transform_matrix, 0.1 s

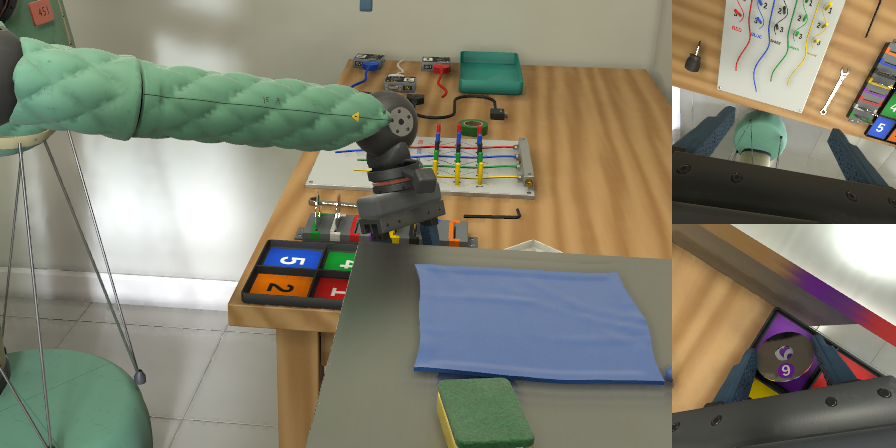R 826 -577 36, 22 -26 -94, -76 -65 0, 64. L 741 -75 318, 0 0 -100, 0 -100 0, 110. Camera 789 -1730 606, -5 92 -39, 100 6 1
right matrix: 0.615 -0.757 0.221 0.826 -0.710 -0.654 -0.261 -0.577 0.342 0.004 -0.940 0.036; gripper: 0.064
left matrix: 1.000 0.001 -0.002 0.741 0.001 -1.000 0.002 -0.075 -0.002 -0.002 -1.000 0.318; gripper: 0.110

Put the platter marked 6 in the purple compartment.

right matrix: 0.615 -0.757 0.222 0.824 -0.710 -0.654 -0.261 -0.575 0.343 0.003 -0.940 0.031; gripper: 0.060
left matrix: 1.000 0.001 -0.002 0.741 0.001 -1.000 0.003 -0.075 -0.002 -0.003 -1.000 0.318
